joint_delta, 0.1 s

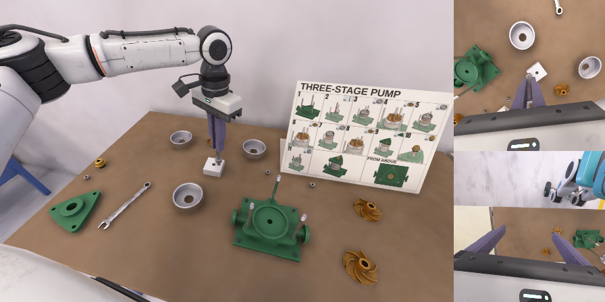R joints 16 110 19 110 -57 114 -152, 284 -421 316, 0 0 -100, 0 100 0, 128. L joints 104 37 -98 88 100 -91 27, 511 198 136, 0 0 -100, 39 92 0, 11. Torso joints 355. Base. Head 21 43. Camera 148 30 480, 69 26 -68, 36 -93 0

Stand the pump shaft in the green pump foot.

R502498499501499500501500 L507474509552512501578489 B500500500
